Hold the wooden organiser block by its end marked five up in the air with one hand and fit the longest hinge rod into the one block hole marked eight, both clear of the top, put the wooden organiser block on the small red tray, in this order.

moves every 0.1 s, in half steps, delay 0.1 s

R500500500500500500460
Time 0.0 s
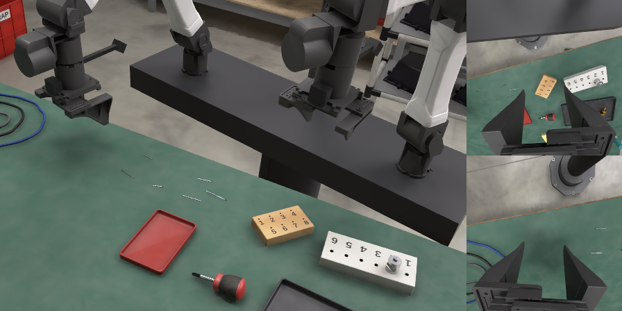C536 R439659489500600500581500441075 L554624442500600501581500441075

R509500495500504500460 L495506496497502503500
R521502485500512500460 L488514488495506507500
R539502475500522500478 L480526481491512511500
R553502466501532498500 L471536475487516516500
R559502462501536498500 L467542471483518519500
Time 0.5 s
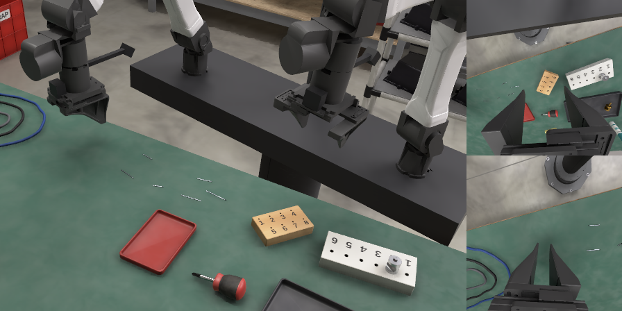C536 R445659485501600500572499431022 L550629439493600496576503435075

R562502461501538498500 L461544469483520521500
R560502460501538498500 L461542469483518521500
R560502460501538498500 L460542466483518521500
R563504459503538499500 L461542469482520518500
R565506458503538499500 L461542469481520520500
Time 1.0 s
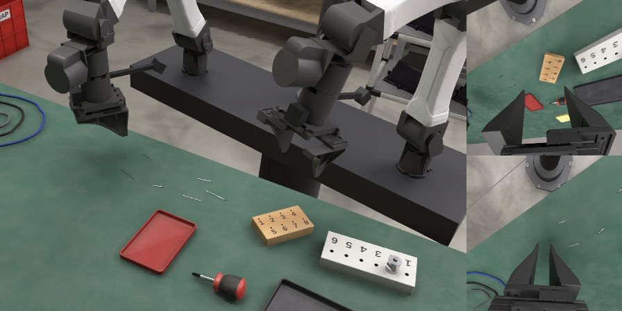C536 R460659475502600500546499411022 L540640431474595484564504423075

R563506457500538500500 L466542468483518521500
R563504459500538500500 L465544470483520519500
R564504462501538498500 L466544468483520519500
R564504462501538498500 L462544467483520521500
R565504460501538498500 L467542471486518518500
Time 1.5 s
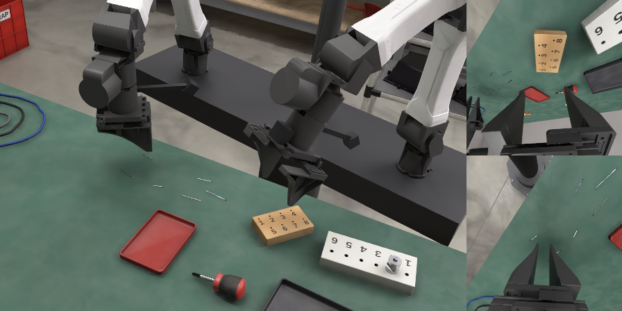C536 R475660465503600500515499401022 L531650423455586476550502414075

R565502458501538498500 L473536478488514514500
R563502459501536498500 L481526483492510510500
R563502459500538500500 L486520488494508508500
R557502463500534500500 L492514492
R549502471503528499500
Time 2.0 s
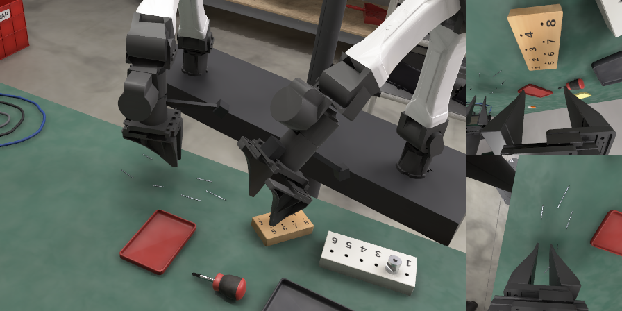C536 R492660454503600499481499402022 L526656419445580474543500410075

R535504478503520499500
R526504485500514500500
R516502492500508500500
hold
R503502497
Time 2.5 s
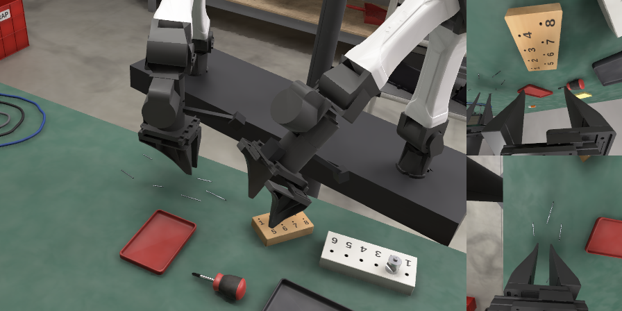C536 R496660452503600499473500404022 L526656419445580474543500410075

hold
hold
L502512501499500497500
L503522503500500496500
L506538502500500494500
L504550506500500494500
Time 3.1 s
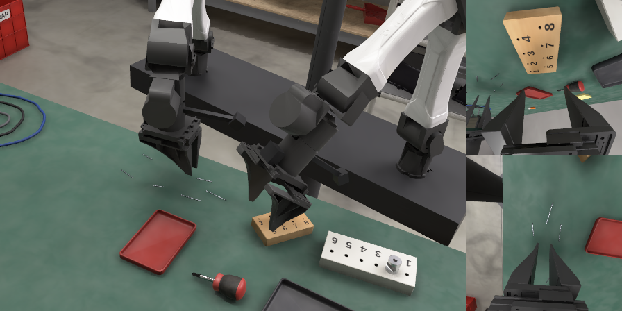C536 R496660452503600499473500404022 L526659419447581474543499410075

L504550506500500494500
L502544505
L502532501
L502522501
L501514503
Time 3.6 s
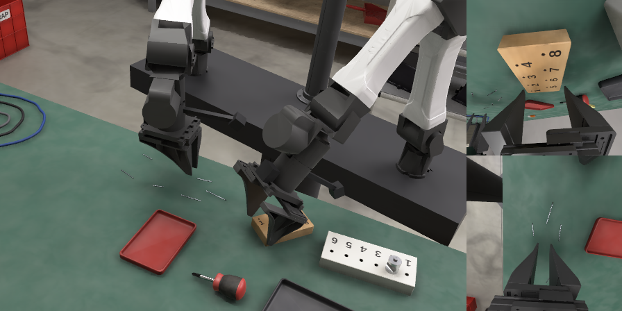C536 R496660452503600499473500404022 L527668420449582474543498410075

L502510501
hold
L502504501499500497460
L502504501498500499460
L502504501500500500460
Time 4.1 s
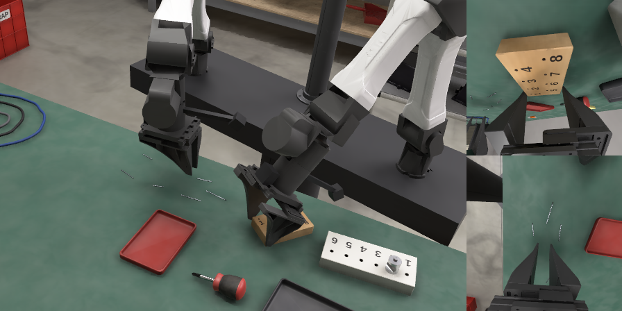C536 R496660452503600499473500404022 L527669420449582474543498410059

L502504501500500500490
L501504503501502498490
R505504498 L502494501501500498490
R512504496500498500500 L502476501
R519504495500494500500 L497454492500496500500
R525504491500492500500 L486434481499492502500
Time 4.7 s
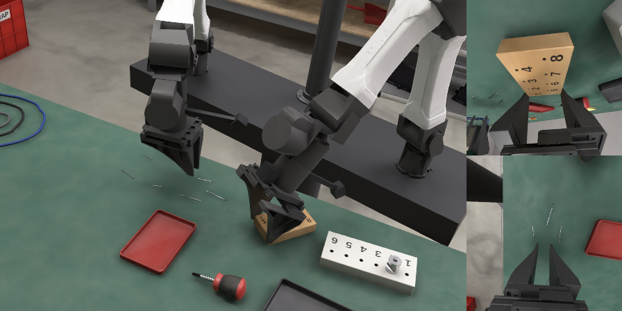C536 R499661451503600499475500403022 L528665420452584474544498410059

R526504489500492500500 L481434468501488503500
R524504490500494500500 L483448463503486503500
R518502492502494501500 L488466467502486501500
R513502495 L492480477502490501500
L493490486502494501500
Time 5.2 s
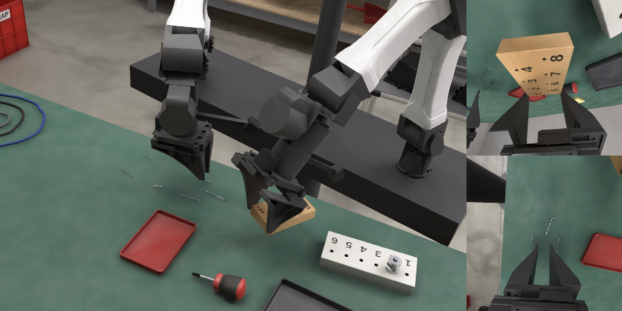C536 R503661449503600499479500402022 L525656414454584472552500415059

R503502499500498500500
L496494494
hold
R503504499
R505508498
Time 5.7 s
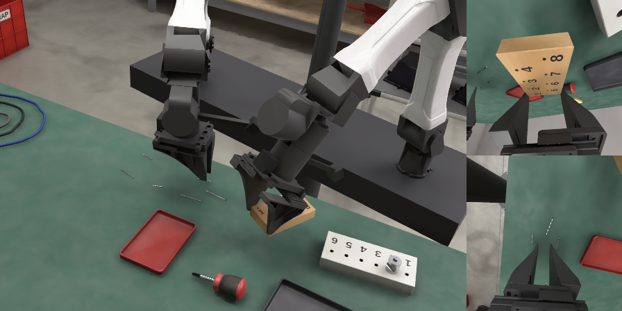C536 R503661449503600499480500402022 L525656413454584472553501415059

R509514495
R514522493
R516526492499500502500
R516528492
R516530494
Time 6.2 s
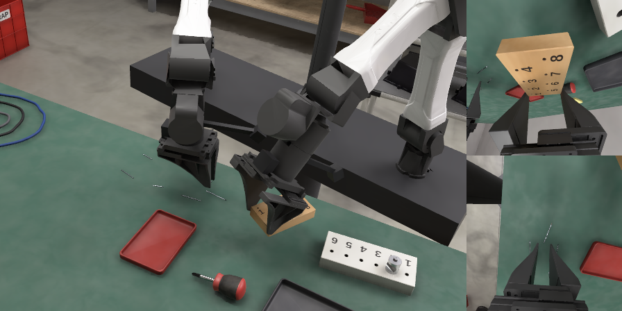C536 R507666447503600498480499402022 L525656413454584472553501415059

R512532498
R506530502
R503526503
R501524503
R500520504501502503493
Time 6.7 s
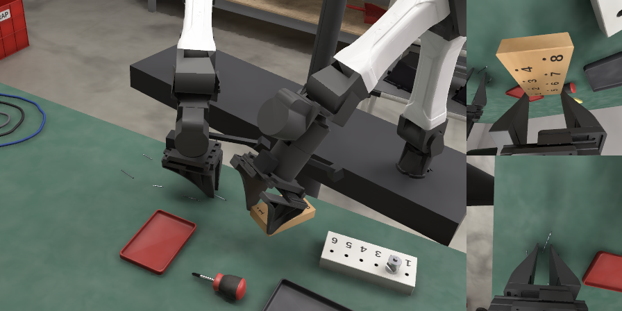C536 R508670447503600499480499402022 L525656413454584472553501415059

hold
R501520507504500502495
R501522507
hold
hold
R501522509504498500490
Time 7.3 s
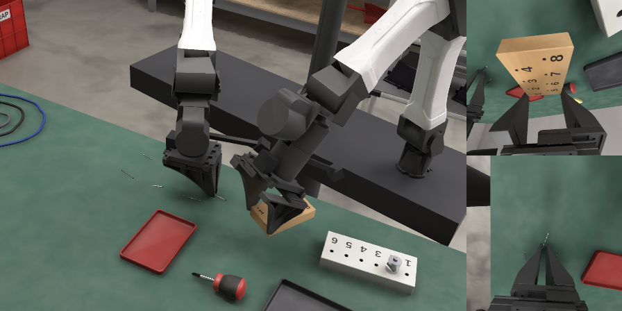C536 R508670446502600497479497402010 L525656413454584472553501415059

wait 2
R501516513
R501506513
R504490512
R500472511
R503458503502500501500
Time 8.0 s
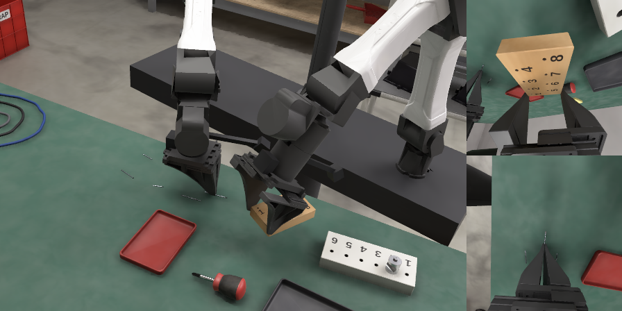C536 R507669447502600499479499402001 L525656413454584472553501415059

R505456498
R502460494
R502470496
hold
R501490498
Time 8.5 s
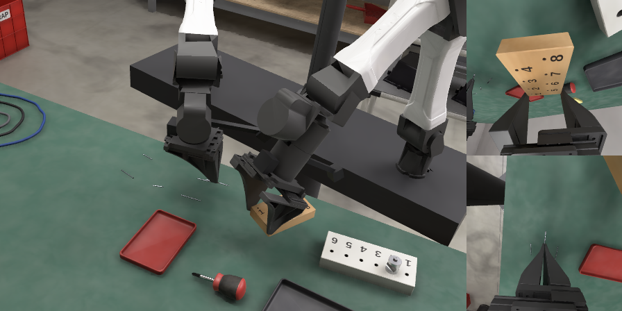C536 R508662448502600500480500402001 L525656413454584472553501415059

hold
hold
R502488496494494504500 L493492497499498502500
R500482494488488508500 L491488496
R500478494481480514500 L487486495
R500478496478476517500 L484484498499498502500
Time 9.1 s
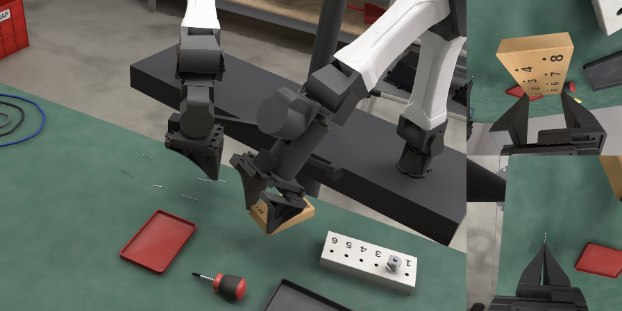C536 R508659447497600493487493401001 L524655413454584472554501416059

R501478498477474519500 L481484499497496501500
R502476496477472519500 L481484499
R502476494475472518500 L481484499500496500500
R502476494475472518500 L481484499
R502476496475474518500 L479484498
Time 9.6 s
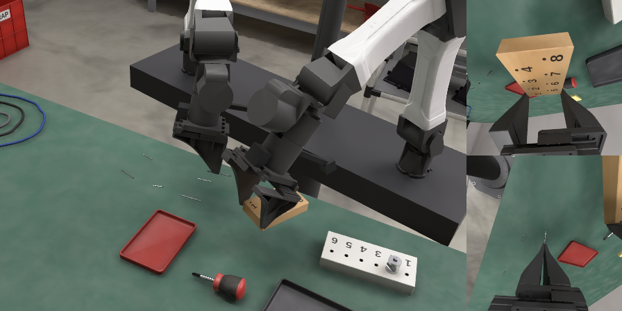C536 R508654446486595472512473404001 L521652413456585471556500417059

R502476494474472520500 L480484500499498502500
R502474496476472520500 L480484500497496501500
R502474496476472520500 L480484500
R502474494475472518500 L478484500499496502500
R502476494475472518500 L478486500
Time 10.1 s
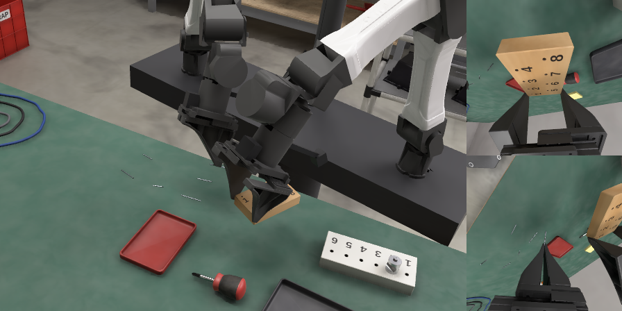C536 R508649444481584450538459417001 L517649414457585469558500418059

R504476495474472520500 L478486500500496500500
R504474495474472520500 L478488500
R504474495475472518500 L478488500
R504474495477474519500 L478488500497496501500
R505474498476474520500 L478488500
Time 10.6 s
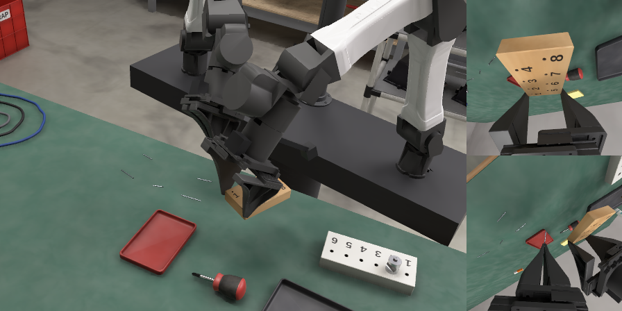C536 R509644443482569430562453438001 L513648414458585468560500420059

R505474498474472520500 L476490501499496502500
R504474495475472518500 L478490501
R506474496477472519500 L478490501499496502500
R510474498477472519500 L478490501
R505474498475472518500 L477490499500496500500
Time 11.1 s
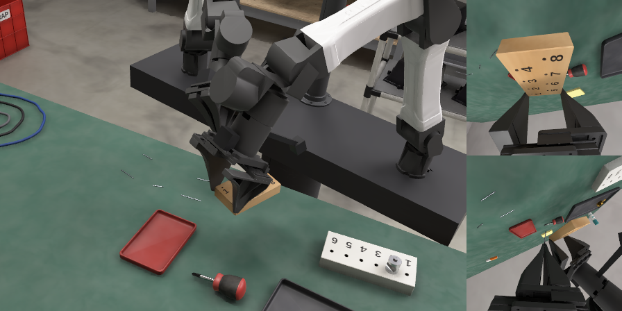C536 R510638442491551415582455464001 L508646415459585467562500421059

R505474498475472518500 L477490499500496500500
R507474499475472518500 L476490501
R505474498474472520500 L478492501497496501500
R503474499474472520500 L478492500
R503474499475472518500 L478492500499496502500
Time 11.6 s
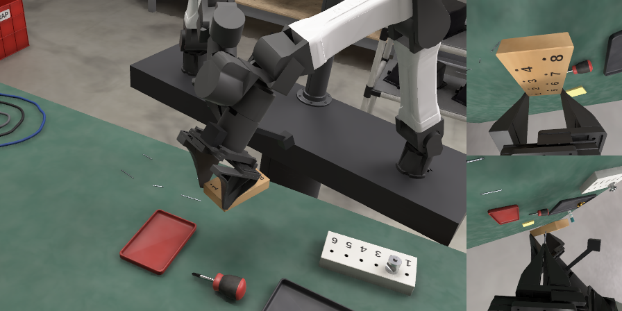C536 R511632442506532405593465494001 L504645415461585466564499423059

R504474500477474519500 L480492500500496500500
R504474500477474519500 L480492500
R506474500475472518500 L482492501
R504476500475472518500 L487494501499498502500
R506474500474472520500 L492494499
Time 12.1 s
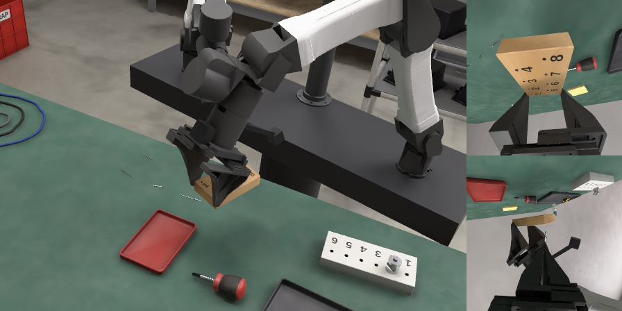C536 R513626441524515404596481521001 L500645416462586466565499424059

R507476499476474520500 L494494498
R509484495477474519500
R513498479484480513500
R518510466490486509500
R518510462
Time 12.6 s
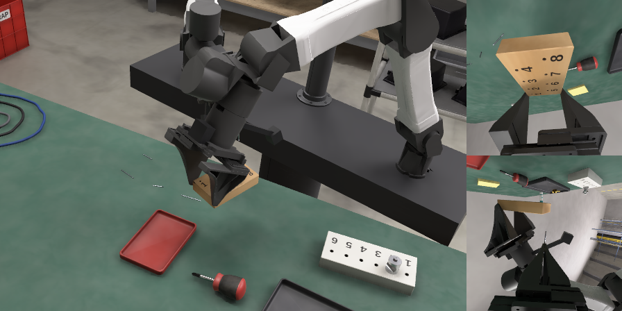C536 R516624437541504409591499541001 L500644416462586466566499425059

R511506468
R510500482
R506500492
hold
hold
R506500492
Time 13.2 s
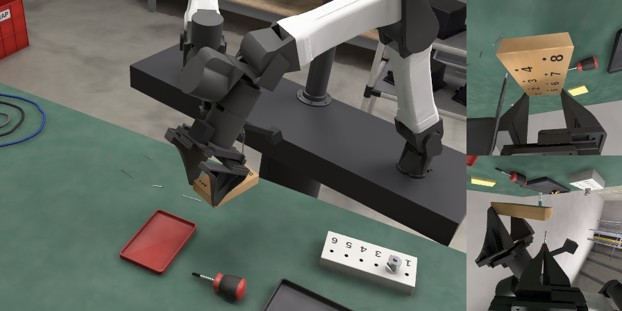C536 R517624434541504409591499541001 L500644416462586466566499425059

R506502485
R507506479
R506510474497500501500
R506510476
R505508483
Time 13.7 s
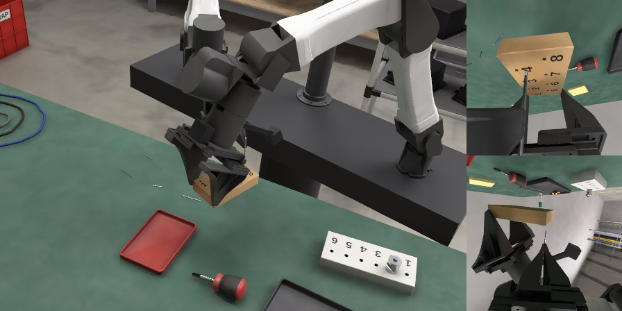C536 R518626430541503409591500541001 L500644416462586466566499425059

R505504489498502499500
R504502491
R503502493498500499500
hold
hold
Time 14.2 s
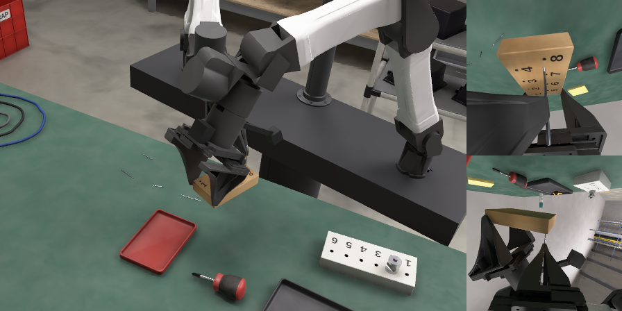C536 R519627428541503409591500541001 L500644416462586466566499425059

hold
R504500502502500501500
R503502503504500500500
R503512503506500500500
R504516502506498500500
R503510499
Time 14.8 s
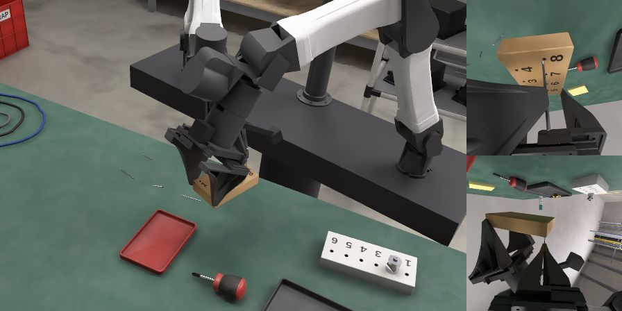C536 R519629429541506409591499541001 L500644416462586466566499425059

hold
hold
R499508497
R500508496502502501500
hold
hold
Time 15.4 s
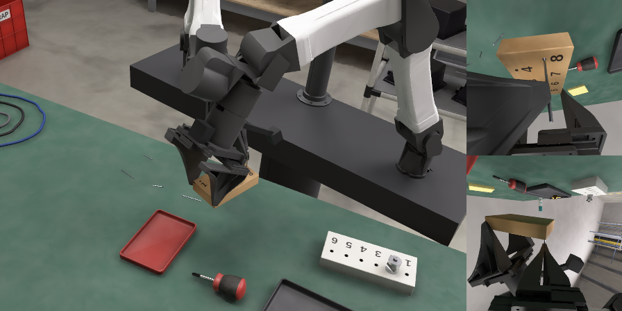C536 R519630428541506409591499541001 L500644416462586466566499425059

hold
R500508500
R500512500500500500500
R502516501
R504520502
R497520501500500500500
R497516501
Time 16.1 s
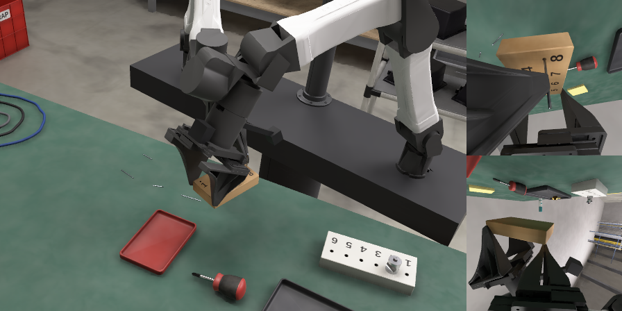C536 R519632428541505409591499541001 L500644416462586465566499425059

R502512501500500500500
hold
hold
hold
R497510501502500501515
hold
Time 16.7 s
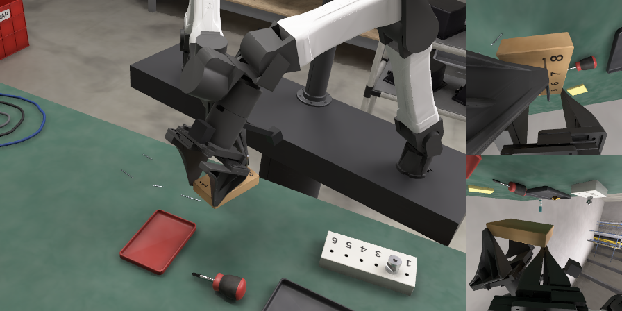C536 R519632428541505409591499541016 L500644415462586465566498425059

hold
hold
R495508513
R483504534
R475500561
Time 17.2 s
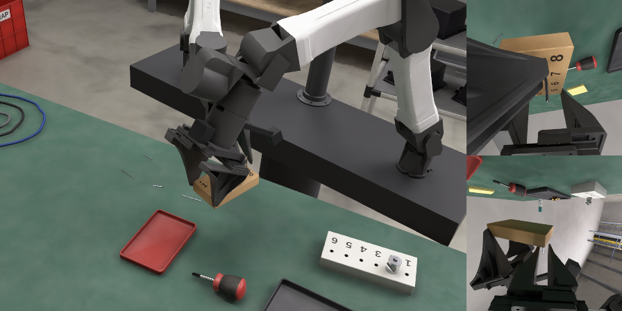C536 R517634432541506409591499541016 L500644415462586465566498425059

R465492583
R470494587 L486500496499496502500
R481506581 L473508487497488503500
R493514564 L457516473495478507500
R495514548 L445522462492470508500
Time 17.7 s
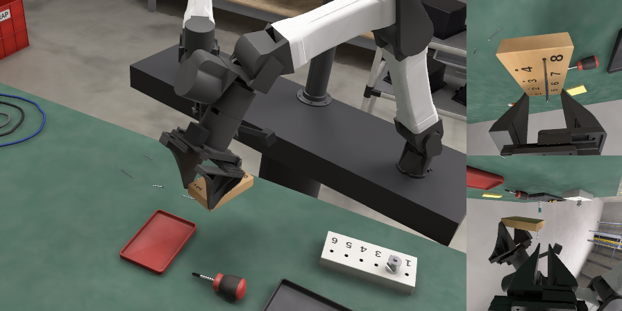C536 R513635450541506409591499541016 L496647413464585461571498430059

R497506529 L435526453491466507500
L431528452491464507500
L438530457491466507500
L448532463493472506500
L461528473494480504500
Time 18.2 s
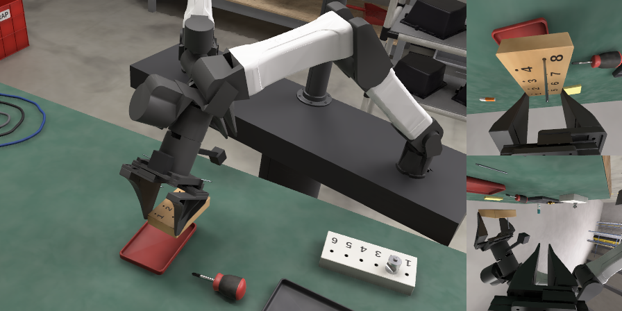C536 R512636453541506409591499541016 L481655402474580446589498454059

L473524482496486505500
R499496502 L485514489497492503500
L489506495
hold
hold
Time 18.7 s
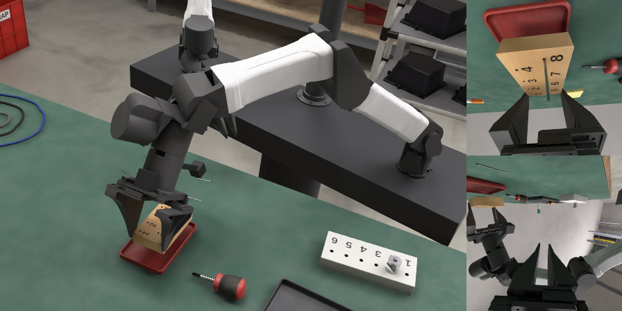C536 R512636453541506409591499541016 L479659400476579444591498458059

hold
L494500500499498502500
L493510501500498500500
L492520503
L492526503501500498500
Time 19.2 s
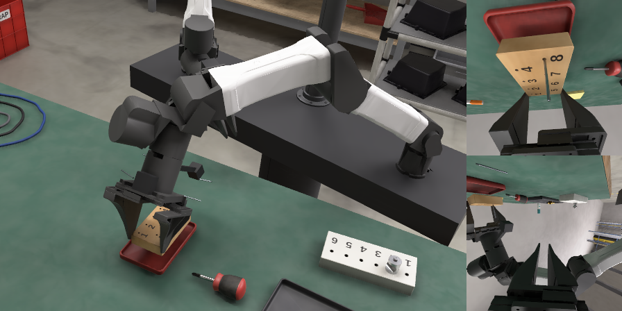C536 R512636453541506409591499541016 L478661401477580445591497458059

L493526501
L494522500
L494516500
L494512500
L496508500
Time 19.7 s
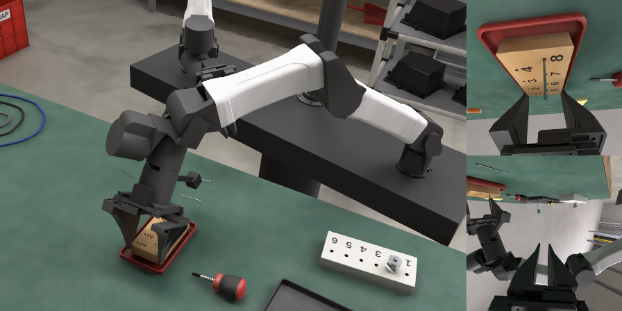C536 R512636453541506409591499541016 L477667401477580445591497458059

L497508501
hold
hold
L500500500
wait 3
L499502502500500500510
hold
hold
L498500499
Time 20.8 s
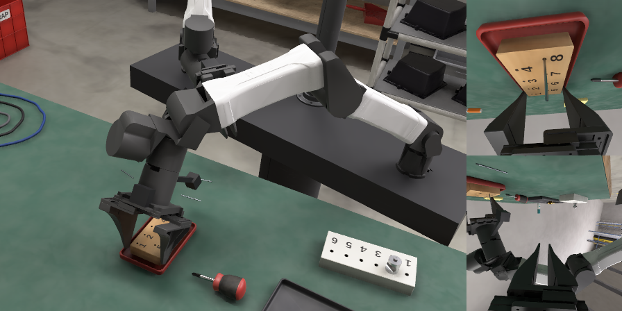C536 R512636453541506409591499541016 L478667401477580445591497458069

L499498502
L498494506
L500486504
L502468505
L506450507
L513432516
